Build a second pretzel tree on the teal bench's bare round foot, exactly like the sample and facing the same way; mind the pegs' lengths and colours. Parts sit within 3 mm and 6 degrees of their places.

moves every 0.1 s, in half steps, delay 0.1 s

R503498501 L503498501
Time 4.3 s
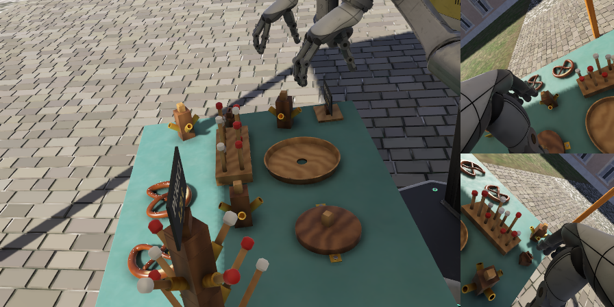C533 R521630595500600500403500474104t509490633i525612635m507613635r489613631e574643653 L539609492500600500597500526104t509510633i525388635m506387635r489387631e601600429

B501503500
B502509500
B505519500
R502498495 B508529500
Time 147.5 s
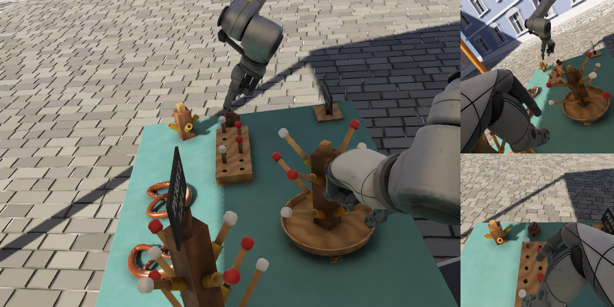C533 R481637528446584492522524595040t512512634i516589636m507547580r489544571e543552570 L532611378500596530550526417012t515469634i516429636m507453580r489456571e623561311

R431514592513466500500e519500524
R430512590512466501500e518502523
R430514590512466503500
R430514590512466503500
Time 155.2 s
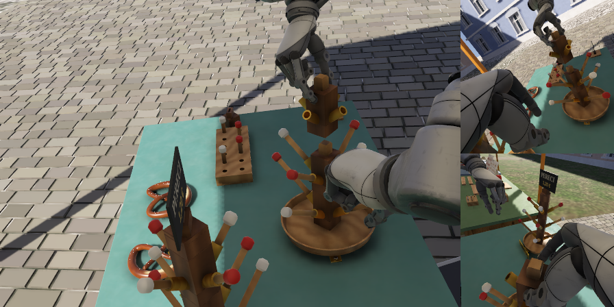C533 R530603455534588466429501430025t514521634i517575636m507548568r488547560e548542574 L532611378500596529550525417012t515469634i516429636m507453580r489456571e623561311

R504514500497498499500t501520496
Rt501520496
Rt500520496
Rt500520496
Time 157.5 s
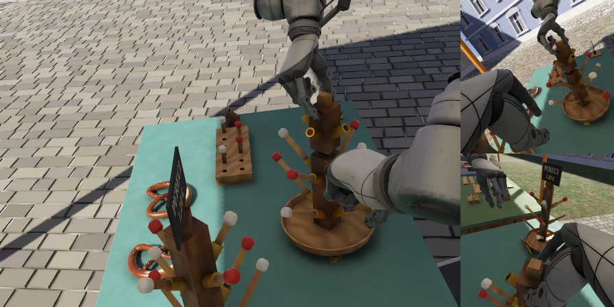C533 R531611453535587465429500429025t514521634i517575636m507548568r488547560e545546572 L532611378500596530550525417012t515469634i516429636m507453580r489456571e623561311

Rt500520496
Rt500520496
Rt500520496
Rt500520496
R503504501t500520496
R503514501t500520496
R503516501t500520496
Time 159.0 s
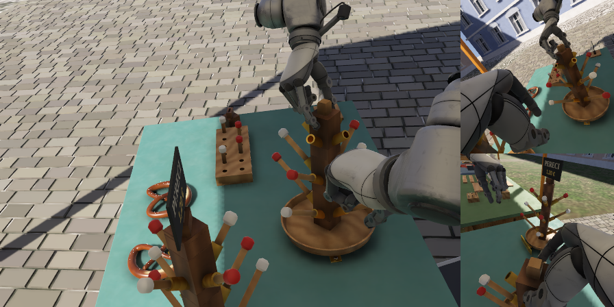C533 R531616453535587465429500429029t513518634i516577636m507548568r488547560e545548571 L532612378500596530550525417012t515469634i516429636m507453580r489456571e623561311

Rt499493500i500510500m500499506r501497506
Rt499495500m500498508r501497507
Rt500499500m500499508r500498507
Rm499500506r500499505
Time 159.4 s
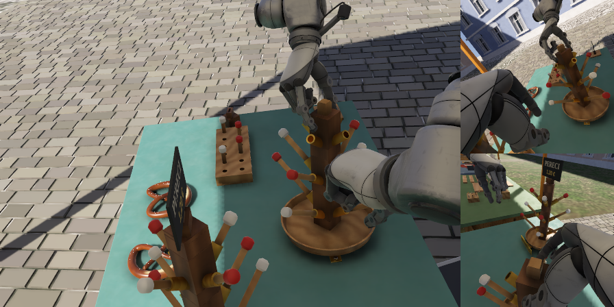C533 R531615453535587465429500429038t512512634i516587636m507546575r489544566e545548571 L532611378500596530550525417012t515469634i516429636m507453580r489456571e623561311

Rt500502500
R503486501m500501502r500500502
R503470501e504486503
R503452501m500500501e507478505
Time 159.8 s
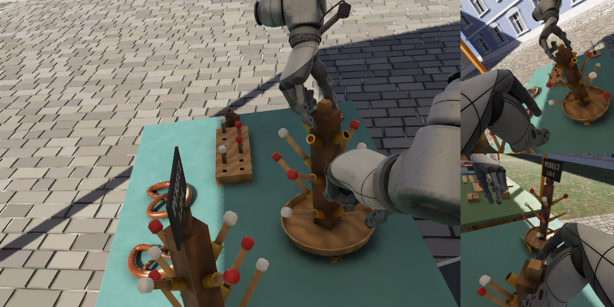C533 R531614453535587465429500429037t513514634i516588636m507547579r489543571e545548571 L532611378500596530550525417012t515469634i516429636m507453580r489456571e623561311

R503444501e508474503
R494454521504506498500e516478514
R481476547509512500500t500499500i500499500e526482525
R469504573513518500500t500502500i500496500e532486533
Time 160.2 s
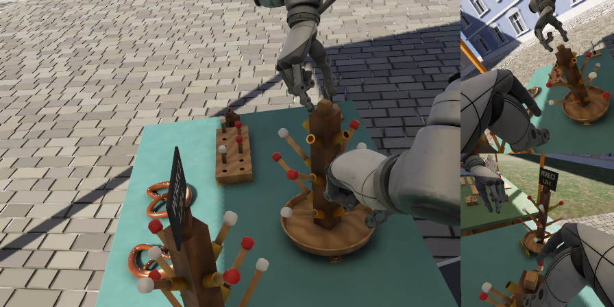C533 R530605454535587465428501430037t513514634i516588636m507547580r489543571e547542573 L532611378500596530550526417012t515469634i516429636m507453580r489456571e623561311

R464528585516522501500t501505500i500493500
R461540588518524500500t502509500i500490500
R461548588519524502500t502509500i500495500
R462548586517524503500t501508500i500494500
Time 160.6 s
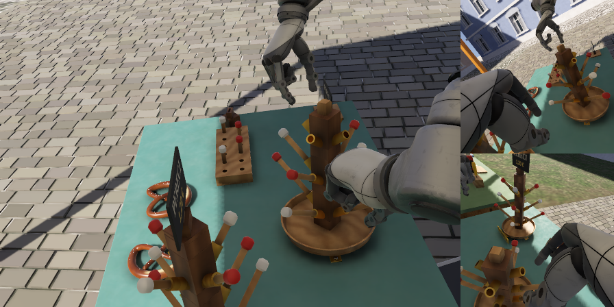C533 R522611473529591471418508444026t514520634i517579636m507547580r489543571e555540581 L532611379500596530550525417012t515469634i516429636m507453580r489456571e623561311

R463548587517524503500t499500500i500495499
R463548587517524503500i500499500
R463548587517524503500t500501500i500499500e515500513
R464550585516524505500i500498500e511502508
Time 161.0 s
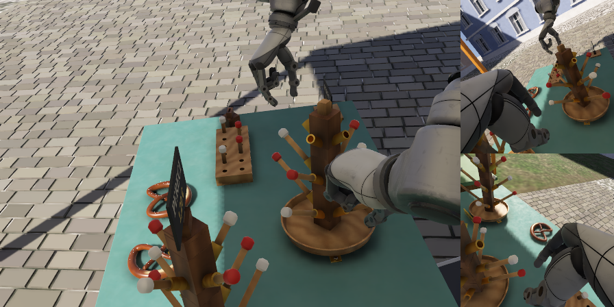C533 R513621491523594476409512460023t514523634i517576635m507547580r489543571e561541586 L532611379500596530550525417012t515469634i516429636m507453580r489456571e623561311

R462548586516524505500t501511498i501489498m500500498r500500498e512500510
R464548585516524505500t500501500i499499500m500501500r500500501
R462548586516524505500t500499500i499503500m500500501r500500501
R462548586514526506500t499497501
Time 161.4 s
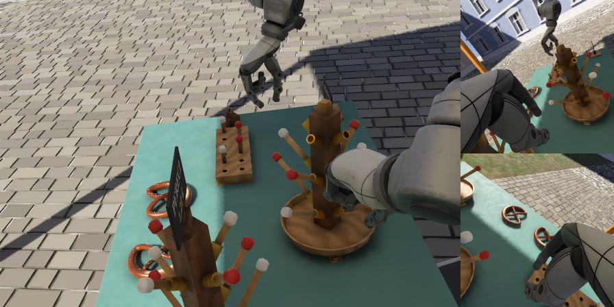C533 R505632509517597483403513478015t515528633i517571635m507547579r489543571e564541589 L532611379500596529550525417012t515469634i516429636m507453580r489456571e623561311

R462548586512526507500
R462548586512526507500
R464548585512524507500
R463548583512524507500
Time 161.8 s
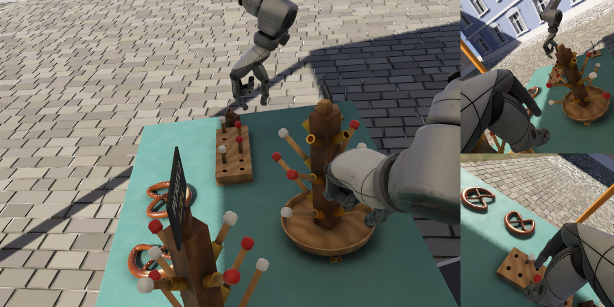C533 R496642528511599489401510497018t515527634i516575635m507547581r489543572e565544591 L532611379500596529550525417012t515469634i516429636m507453580r489456571e623561311

R463548583512524507500
R464550580513524509500e479522488
R466552577512524510500e479522488
R469552569509522509500e475528485
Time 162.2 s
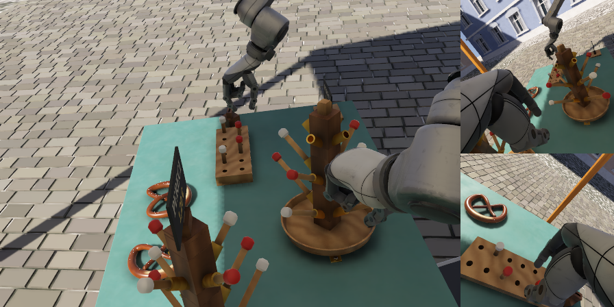C533 R488653545505600496401505515018t515527634i516575635m507547581r489543572e564548591 L532611379500596529550525417012t515469634i516429636m507453580r489456571e623561311

R474552557508518507500
R483546537507512505500
R493536517504506503500
R499520503
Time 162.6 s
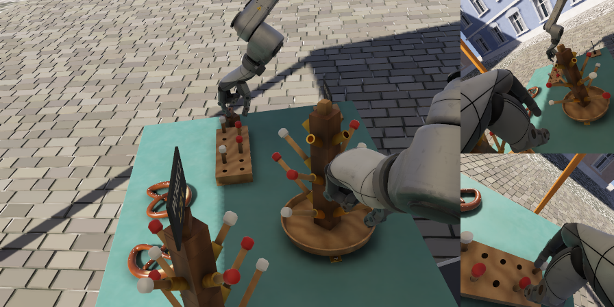C533 R483663556501600500403501526018t515527634i516575635m507547581r489543572e560553589 L532611379500596529550525417012t515469634i516429636m507453580r489456571e623561311

hold
hold
hold
hold
hold
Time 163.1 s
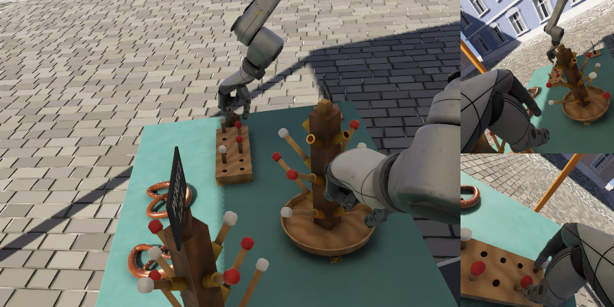C533 R483665556500600500403500526018t515527634i516575635m507547581r489543572e559555588 L532611379500596529550525417012t515469634i516429636m507453580r489456571e623561311

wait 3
R502512499
R502526499
R503534501
R503528501
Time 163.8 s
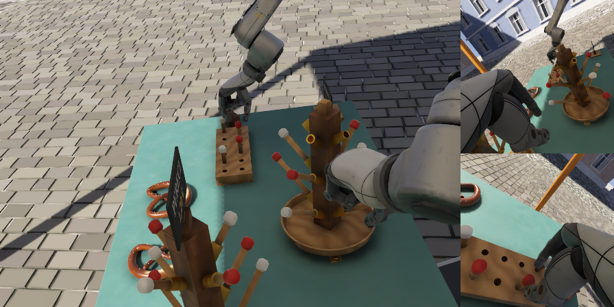C533 R483668556501600500403501526018t515527634i516575635m507547581r489543572e558557588 L532611379500596529550525417012t515469634i516429636m507453580r489456571e623561311

R503516501
hold
R504498498
Rt501503500
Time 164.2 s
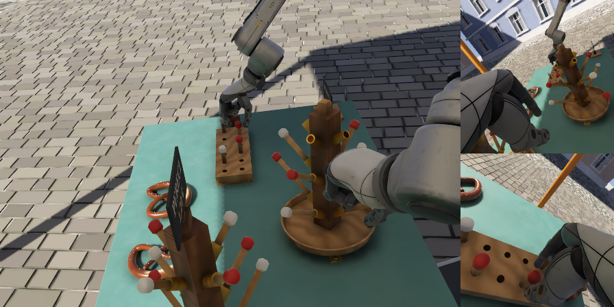C533 R483672556500600500403500526018t515527634i516575635m507547581r489543572e557559587 L532611379500596529550525417012t515469634i516429636m507453580r489456571e623561311

Rt501506500i500496500
hold
Rt501504500i500496500
Rt501504500i500496500
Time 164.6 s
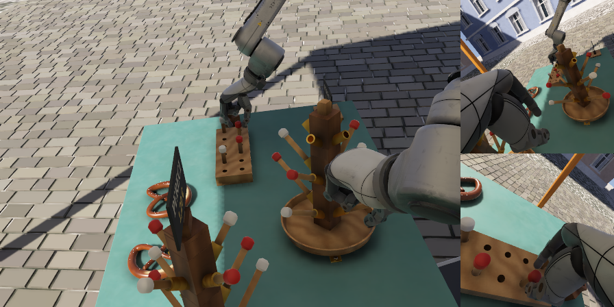C533 R483672556500600500403500526012t515531634i516572635m507547580r489543572e557559587 L532611379500596529550525417012t515469634i516429636m507453580r489456571e623561311

Ri500496500
Rt501504500i500496500
Ri500496500
Rt500503499i500497499m500500499r500500499
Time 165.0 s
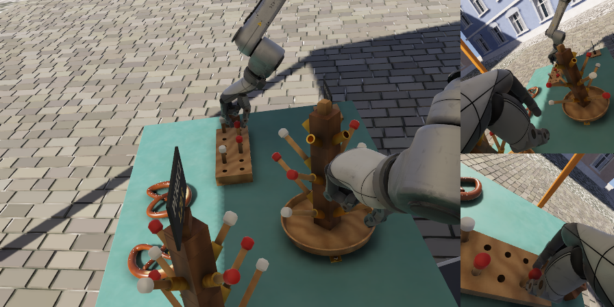C533 R483672556500600500403500526006t516535634i517569636m507547580r489543572e557559587 L532611379500596529550525417012t515469634i516429636m507453580r489456571e623561311

Rt500508497i501492497m500500497r500500497
Rt501513496i502487496m500500496
Rt501513496r500500497
R503496501t501513496m500500497r500500497
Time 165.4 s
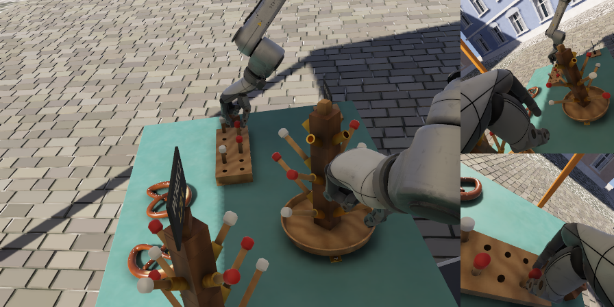C533 R483672556500600500403500526005t516536634i517567635m507547577r489543569e557559587 L532611379500596529550525417012t515469634i516429636m507453580r489456571e623561311

R503480501t501514496i502488496m500500497r500500497
R502462499t501514496m500500497r500500497
R502444499t501513496m500500497r500501497
R504436494t501513496m500500497r500501497
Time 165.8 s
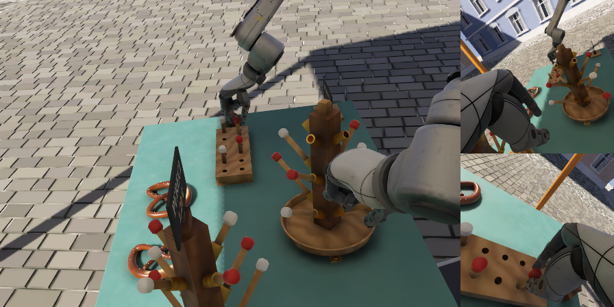C533 R483667556500600500403500526005t516536634i517567635m507547574r489544565e558557588 L532611379500596529550525417012t515469634i516429636m507453580r489456571e623561311

R510428475495506494500t501513496m500500497r500501497
R516426452489514487500t501513496m500500497
R519428430485520483500t501513496m500500497r500501498
R523432415483522479500t501513496m500501498e484474481
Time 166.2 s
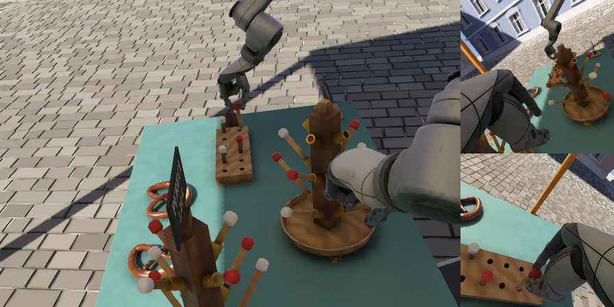C533 R485653550505600495406506532005t516536634i517567635m507547570r489545561e562550590 L532611379500596529550525417012t515469634i516429636m507453580r489456571e623561311

R527434409483524475500t501513496r500502499e476476474
R528438406482524473500t501513496m500501499e468484467
R528440406484524472500t501513496e468486467
R528442408486524471500t501513496
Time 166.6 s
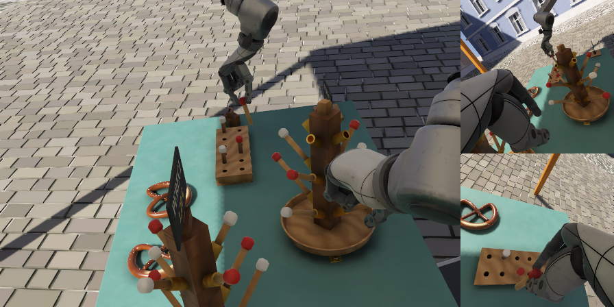C533 R491640531519596481415526546005t516536634i517567635m507548568r489547560e559545586 L532611379500596529550525417012t515469634i516429636m507453580r489456571e623561311

R528440406486524471500t501513496
R528440406487524469500t501513496
R528442406487522469500t501513496
R528442406489522468500t501513496
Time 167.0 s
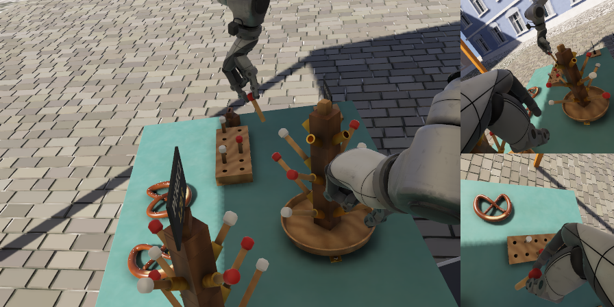C533 R497628511533589468431546556005t516536634i517567635m507548568r489547560e552543579 L532611379500596529550525417012t515469634i516429636m507453580r489456571e623561311

R528444408489522468500t501513496e458492442
R528444408490520467500t501513496
R528446408491520469500t501513496
R531452409491518469500t501513496
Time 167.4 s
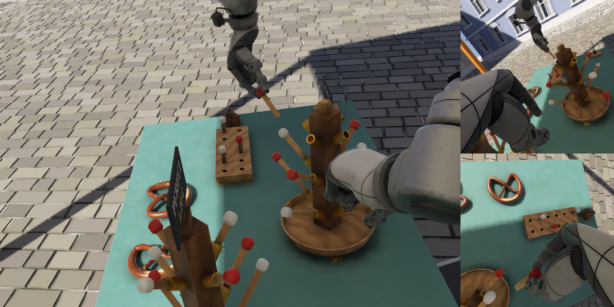C533 R503616492546577456452563561005t516536634i517567635m507548568r489547560e545541568 L532611379500596529550525417012t515469634i516429636m507453580r489456571e623561311

R534464414492514470500t501513496
R532474424494512474500t501513496
R527492447497508484500t501513496
R523506469t501513496
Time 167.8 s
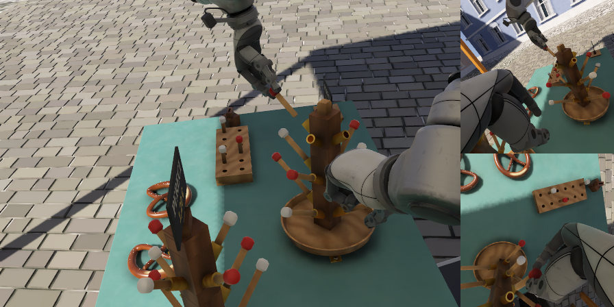C533 R509609475555565448472573562005t516536634i517567635m507548568r489547560e538542558 L532611378500596529550525417012t515469634i516429636m507453580r489456571e623561311

Rt501513496
R506502499t501513496
Rt501513496
Rt501513496
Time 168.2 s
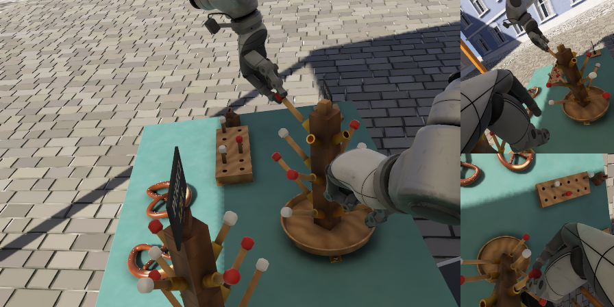C533 R511610472555565447473574562005t516536634i517567635m507548568r489547560e537543556 L532611378500596530550525417012t515469634i516429636m507453580r489456571e623561311

Rt501513496
Rt501513496
Rt501513496
R502498504t501513496
Rt501513496
Rt501513496
Rt501513496
Rt501513496
R504496500503500501500t501513496
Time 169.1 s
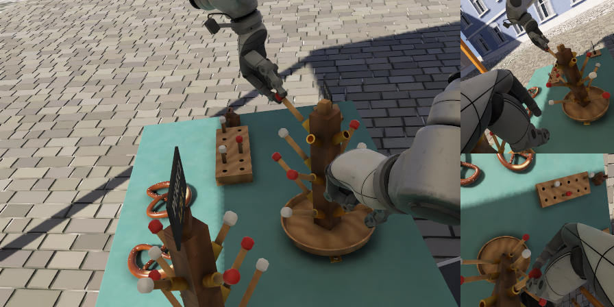C533 R511610472555564447473574562005t516536634i517567635m507548568r489547560e537543556 L532611378500596530550525417012t515469634i516429636m507453580r489456571e623561311

R507494496505498502500t501513496
R509494496506498504500t501513496
Rt501513496
Rt501513496
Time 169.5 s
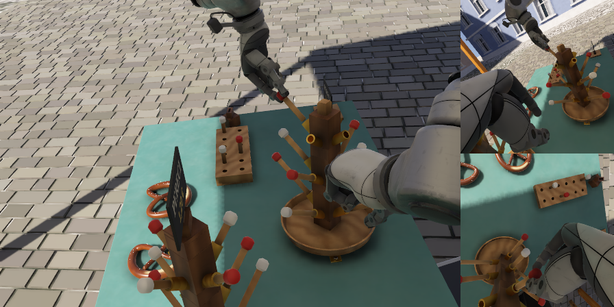C533 R512609472555567450471571564005t516536634i517567635m507548568r489547560e536542555 L532611378500596530550525417012t515469634i516429636m507453580r489456571e623561311

Rt501513496
Rt501513496
Rt501513496
R500498500t501513496
R502500499t501513496
R504502498t501513496
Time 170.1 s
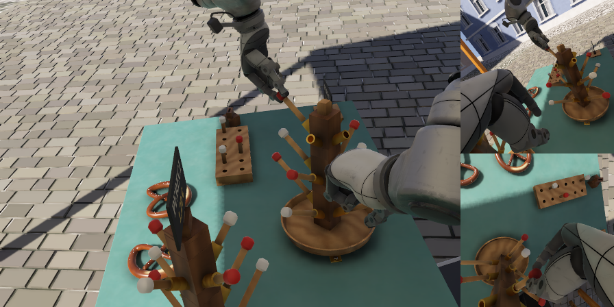C533 R512609471554567450471571564005t516536634i517567635m507548568r489547560e536541554 L532611378500596530550525417012t515469634i516429636m507453580r489456571e623561311

R506504499t501513496
R508504498t501513496
R507504496t501513496
R507504496t501513496e496500491
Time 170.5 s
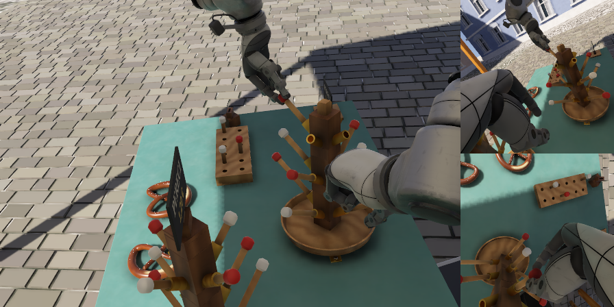C533 R513611471554567450471571564005t516536634i517567635m507548568r489547560e536542554 L532611378500596530550525417012t515469634i516429636m507453580r489456571e623561311

R505504497t501513496e496500493
Rt501513496e497502495
Rt501513496
R503498501t501513496
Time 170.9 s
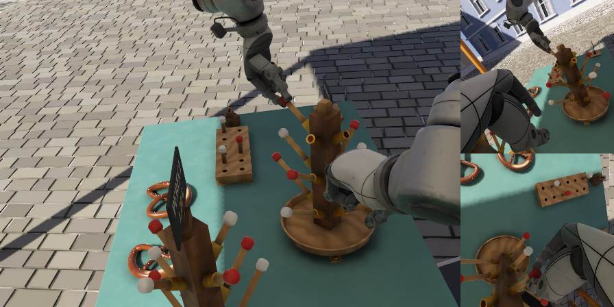C533 R513611470554567450471571564005t516536634i517567635m507548568r489547560e536542553 L532612378500596530550525417012t515469634i516429636m507453580r489456571e623561311

Rt501513496
R508502498t501513496
R513510491t501513496
R516516488497500499500t501513496
R513518489496500497500t501513496
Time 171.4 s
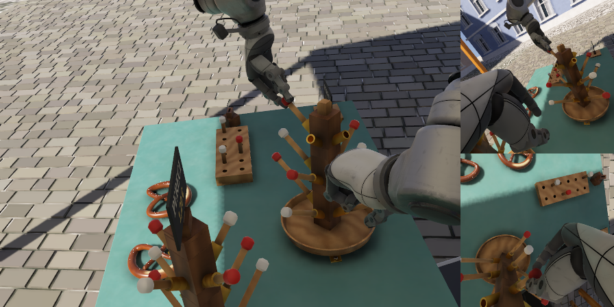C533 R514612469554567450471571564005t516536634i517567635m507548568r489547560e536542553 L532611378500596530550525417012t515469634i516429636m507453580r489456571e623561311

R509514496496500495500t501507498i501494498
Rt500501500i500499500
Rt500499500i500501500
hold
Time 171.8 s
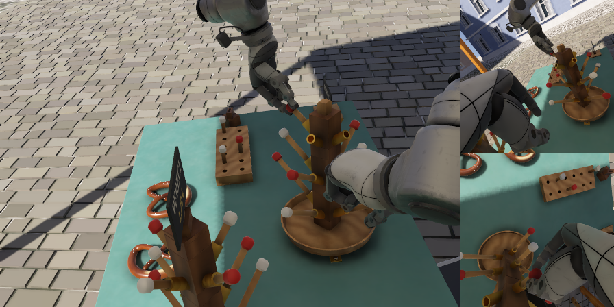C533 R516615467556565448473573562006t516535634i517567635m507548568r489547560e535544553 L532611378500596530550525417012t515469634i516429636m507453580r489456571e623561311

Rt500499500i500501500
Ri500501500
Rt499495500i500505500m500500501
Rt499493500i500506500m500500502r500498505
Rm500498508
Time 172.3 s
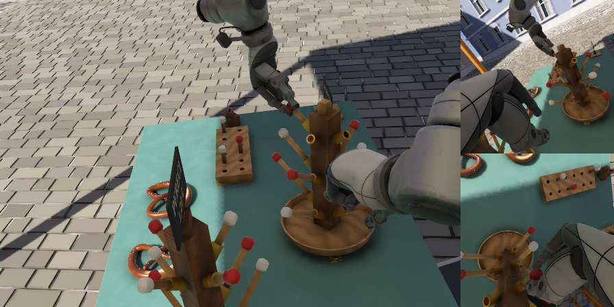C533 R516615467556565448473573562010t516533634i517570635m507548568r489547560e535544553 L532611378500596530550525417012t515469634i516429636m507453580r489456571e623561311

Ri499502500m500499509r500499506
Rm500499508r500499506
Rm500500505r500499505
R496492506
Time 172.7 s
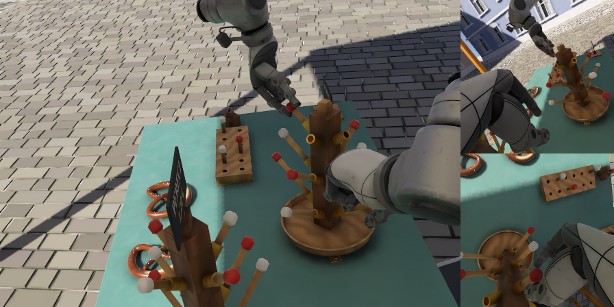C533 R516615467556565448473573562017t515527634i516575635m507547577r489545568e535544553 L532611378500596530550525417012t515469634i516429636m507453580r489456571e623561311

R487480515r500499502
R473480531502500504500
R459490549505498511500
R452512561511496517500
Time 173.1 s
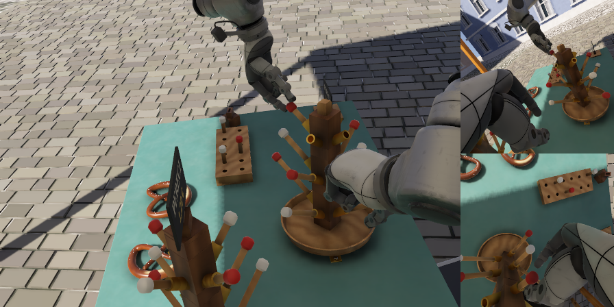C533 R513613470555565448472573563018t515527634i516575635m507547580r489543571e536543554 L532611378500596530550526417012t515469634i516429636m507453580r489456571e623561311

R449534569516494523500e507492510
R448552572518494527500e504498509
R449560569519494531500e504502507
R451564568519492531500
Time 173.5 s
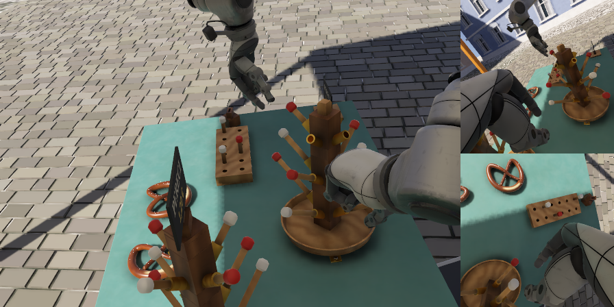C533 R502619484547577457460562568018t515527634i516575635m507547580r489543571e538542558 L532611378500596530550525417012t515469634i516429636m507453580r489456571e623561311

R452566570521492530500
R452566570521492530500
R453566568521492530500
R455566567521492530500
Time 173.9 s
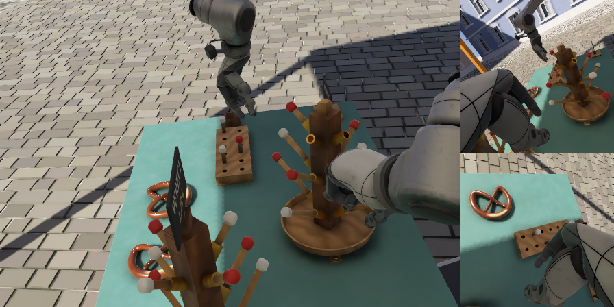C533 R492631497534589469447545572018t515527634i516575635m507547580r489543571e539544560 L532611378500596530550525417012t515469634i516429636m507453580r489456571e623561311

R455568567521492530500
R456568564521492530500
R457568563522492527500
R461570557520492523500
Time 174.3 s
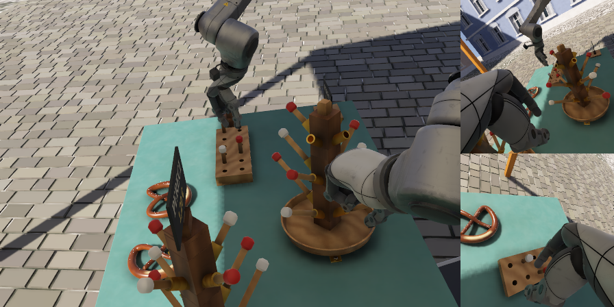C533 R481646512517597484436523573018t515527634i516575635m507547580r489543571e538548560 L532611378500596529550525417012t515469634i516429636m507453580r489456571e623561311

R466568548517494521500e483534475
R476560534512496516500
R490544516507496510500
R499528507
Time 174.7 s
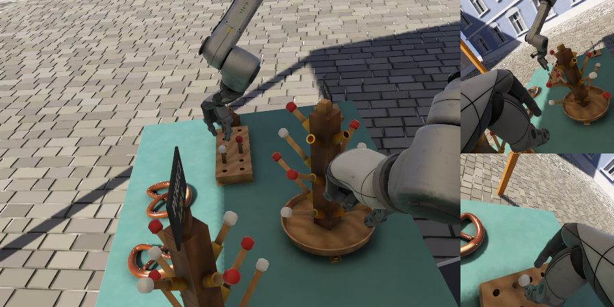C533 R472661524502600499430503571018t515527634i516575635m507547580r489543571e535555556 L532611378500596529550525417012t515469634i516429636m507453580r489456571e623561311

hold
hold
hold
hold
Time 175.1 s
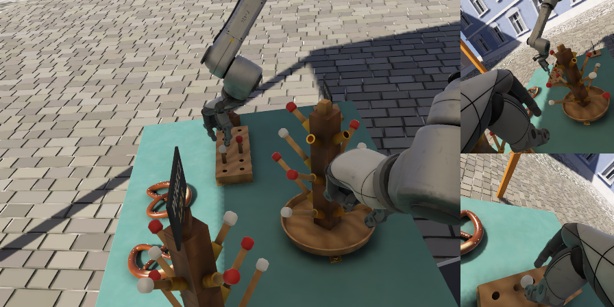C533 R472665525500600500429500571018t515527634i516575635m507547580r489543571e534557556 L532611379500596529550525417012t515469634i516429636m507453580r489456571e623561311

R502514499
R503528501
R503534501
R503528501
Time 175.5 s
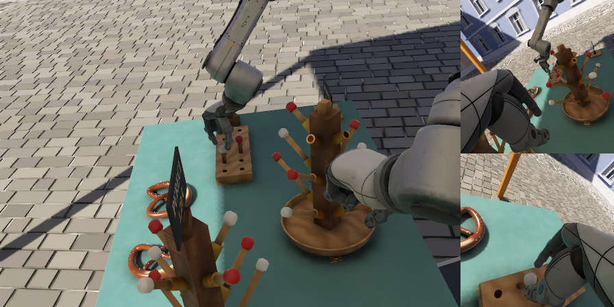C533 R472669525501600500429501571018t515527634i516575635m507547580r489543571e534559555 L532611378500596530550525417012t515469634i516429636m507453580r489456571e623561311

R503516501
hold
hold
Rt500502500i500499500
Rt501505500i500496500
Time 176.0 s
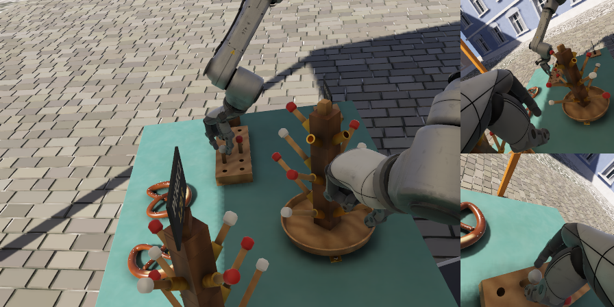C533 R472672525500600500429500571018t515527634i516575635m507547580r489543571e533562554 L532611378500596530550525417012t515469634i516429636m507453580r489456571e623561311

hold
Rt501504500i500496500
Rt500504500i500496500
Rt500504500i500496500
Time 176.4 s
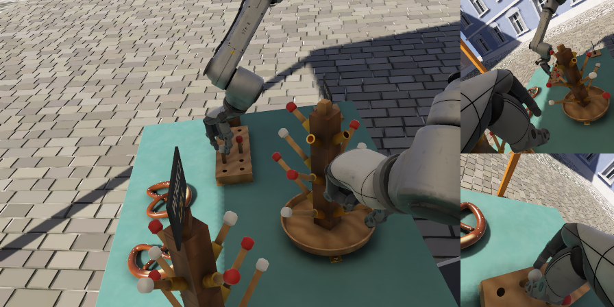C533 R472672525500600500429500571010t516532634i516571635m507547580r489543571e533562554 L532611378500596530550525417012t515469634i516429636m507453580r489456571e623561311

Rt500504500i500495500
Rt501504500i501495500
Rt500503499i500497499
Rt500509497i501492497m500500498r500501497
Rt501514495i502487495m500500496r500500497
Rt501514496r500500497
